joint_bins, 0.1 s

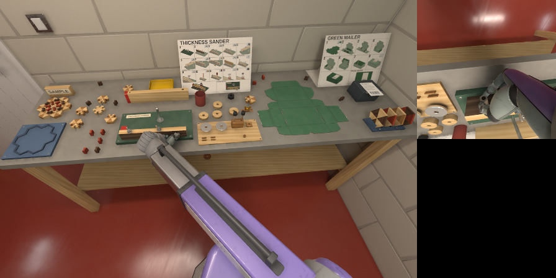R joints -61 80 152 -38 -61 -81, 515 533 44, 94 -22 -26, -17 37 -91, 0, tips 14 34 122, 16 63 122, 7 33 70, -8 29 65, -17 31 57. Torso joints 649. Base. Camera 26 198 780, 57 20 -80, 33 -94 0

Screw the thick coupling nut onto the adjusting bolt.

136 130 115 155 147 125 0 128 128 128 128 129 128 128 128 128 128 128 128 128 128 128 128 128 128 128
